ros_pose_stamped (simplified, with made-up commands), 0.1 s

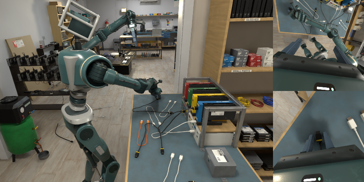R 658 -18 840, 49 13 -86, 25 -97 0, 34. L 453 10 1330, -9 -43 -90, -59 -71 40, 110. Base. Camera -287 -1109 1514, 51 77 -39, 83 -56 -3
right_pose: {position: {x: 0.6577, y: -0.0178, z: 0.8397}, orientation: {x: -0.957, y: -0.123, z: -0.262, w: 0.033}}
right_gripper: {position: 0.0337}
left_pose: {position: {x: 0.4531, y: 0.0102, z: 1.3295}, orientation: {x: 0.923, y: -0.311, z: 0.025, w: 0.224}}
left_gripper: {position: 0.1100}
base: {forward: 0.0000, left: 0.0000, turn_left: 0.000}

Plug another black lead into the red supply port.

right_pose: {position: {x: 0.6577, y: -0.0178, z: 0.8467}, orientation: {x: -0.957, y: -0.123, z: -0.262, w: 0.033}}
base: {forward: 0.0001, left: 0.0000, turn_left: 0.000}
